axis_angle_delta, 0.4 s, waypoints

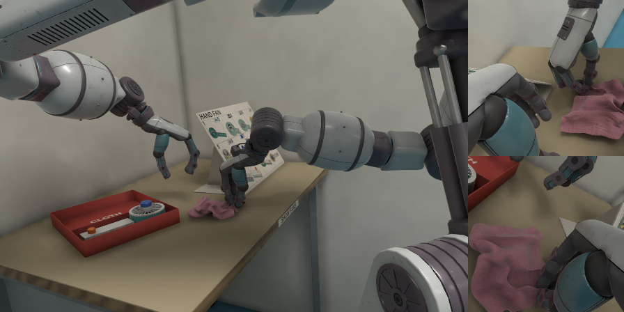R 499 192 19, 5 3 -100, 92 39 5, 0, tips 23 51 151, 30 68 153, 6 69 152. L 562 342 119, 1 -1 -100, -25 97 -1, 49, tips 21 -23 153, 30 -92 154, 6 -92 154. Base. Camera -432 378 358, 96 -20 -21, -22 -97 -8

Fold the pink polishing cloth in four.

right position: 0.1 0.0 0.3; thumb: 0.0 0.8 -0.2; index: -0.1 -0.7 -0.2; middle: 0.1 -0.2 0.1
left position: 0.1 0.0 0.0; rotation: -0.07 -0.09 -0.99 0.1; gripper: 4.8; thumb: 0.0 -0.1 0.0; index: 0.0 0.1 0.0; middle: 0.0 0.0 0.0
base: 0.0 0.0 0.0
